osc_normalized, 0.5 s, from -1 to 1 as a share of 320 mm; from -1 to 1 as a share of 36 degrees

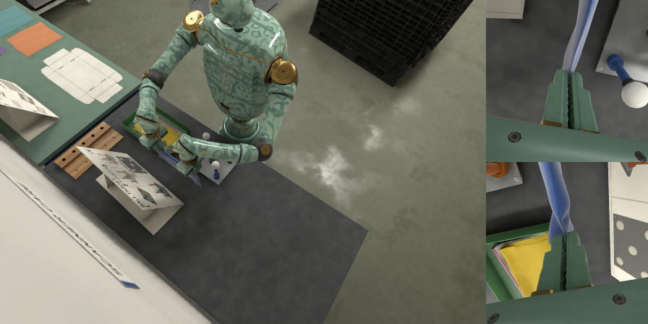R 539 -54 200, 0 0 -100, 100 4 0, 2. L 533 148 201, 1 1 -100, -100 -4 -1, 2. Base. Camera 818 587 1227, -39 -27 -88, -62 79 4

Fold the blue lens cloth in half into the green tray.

[0.000, 0.000, 0.000, 0.000, 0.000, 0.000, 0.98, 0.000, 0.000, 0.000, 0.000, 0.000, 0.000, 0.98, 0.003, -0.377, 0.000]
